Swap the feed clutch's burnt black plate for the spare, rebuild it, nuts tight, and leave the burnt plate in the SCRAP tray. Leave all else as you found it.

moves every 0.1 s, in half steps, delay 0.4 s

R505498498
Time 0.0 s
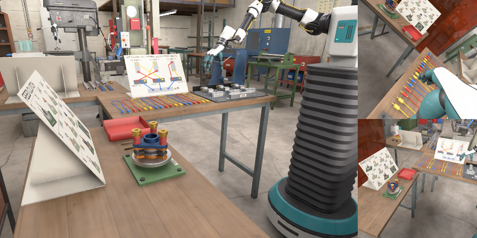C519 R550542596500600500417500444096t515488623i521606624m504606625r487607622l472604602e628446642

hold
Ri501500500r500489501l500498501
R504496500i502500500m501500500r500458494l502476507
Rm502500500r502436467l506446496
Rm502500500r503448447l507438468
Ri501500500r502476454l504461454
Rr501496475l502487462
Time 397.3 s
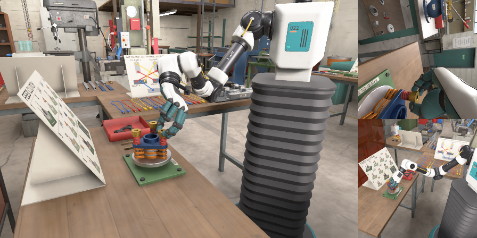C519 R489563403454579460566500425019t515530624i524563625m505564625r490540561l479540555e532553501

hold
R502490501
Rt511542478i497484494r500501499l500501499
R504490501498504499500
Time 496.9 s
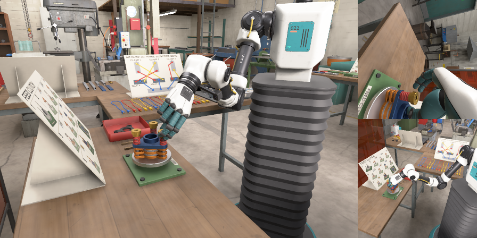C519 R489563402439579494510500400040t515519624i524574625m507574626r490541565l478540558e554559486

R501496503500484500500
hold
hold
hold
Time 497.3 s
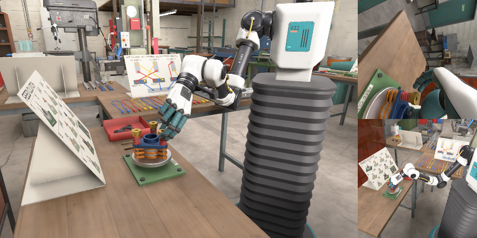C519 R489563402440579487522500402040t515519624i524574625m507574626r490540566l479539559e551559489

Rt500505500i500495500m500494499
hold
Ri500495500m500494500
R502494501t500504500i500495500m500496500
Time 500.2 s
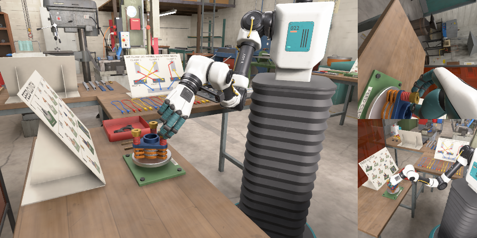C519 R489563402439579499501500400018t512528624i524561625m505562624r490542556l478542551e557558484

R502492501500504500500
R502492501500518500500
R501492498499528502500
R503492499499524502500
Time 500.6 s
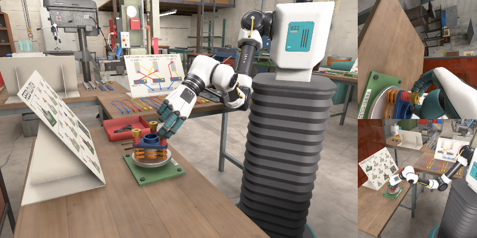C519 R489563402439579506491500400018t511528624i524561624m505562624r490543556l478542551e559558481

hold
R502492501
hold
R502492501500504500500t512538482i496482493
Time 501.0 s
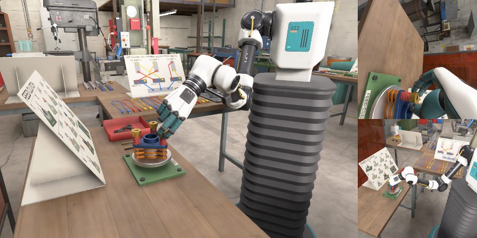C519 R489563402440579512481500402018t512528624i524561624m505562624r490543556l478542551e561557479

R503492499500516500500
R501492498499528502500
R503492499499524502500
R502492501
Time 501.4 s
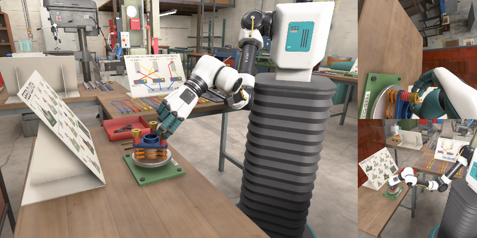C519 R489563402440579514477500403018t512528624i524561625m505562624r490543556l478542551e562556478

hold
hold
R502492501497518501500
R501492498497530501500
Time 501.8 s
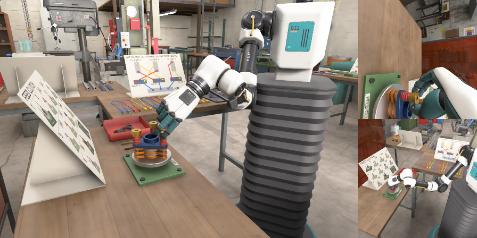C519 R489563402443579523464501407019t513528624i523562625m505562624r490543556l478542551e563554474

R501492498499526502500
hold
hold
hold
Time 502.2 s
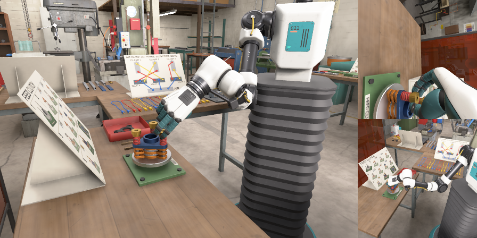C519 R489563402444579526458500409019t513528624i523562625m505562625r490543556l478542551e564554473

R502492501500516500500
R500492500500530500500
R500492500499526502500
hold
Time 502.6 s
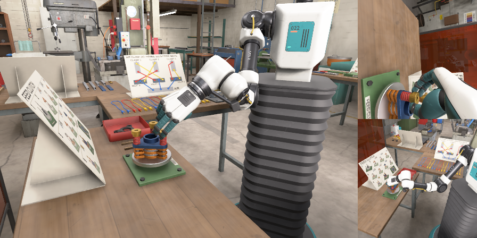C519 R489563402446579530451500413019t513528624i523562625m505562625r490543556l478542551e564552471

hold
R499492502497518501500
R500492500499530502500
R501490498500526500500
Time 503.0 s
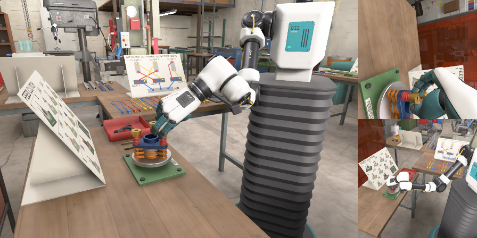C519 R489563401451579537440501420019t512528624i523561625m505563625r490543556l478542551e564550468

hold
R504490501
hold
R504490500499504502500t514539480i498480492
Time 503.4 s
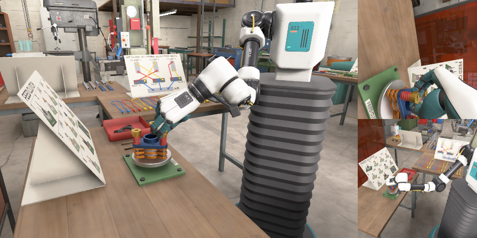C519 R488563402456579543431500428018t512529624i523561625m505562624r490543556l478542551e563547465

R504490500499514502500t514541479m501482491
R503490499499522502500i497479491
R505492498499518502500
hold
Rt513541479
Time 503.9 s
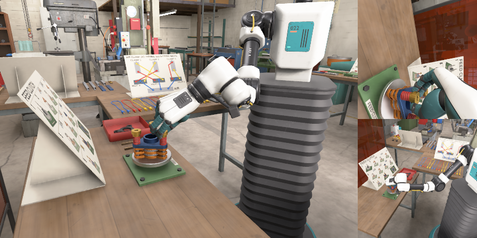C519 R488563402457579544429501430018t512529624i523561625m505562624r490543556l478542551e563546464

hold
R508492497498504499500
R508494497498514499500t514541478i494479490
R506492496500522500500
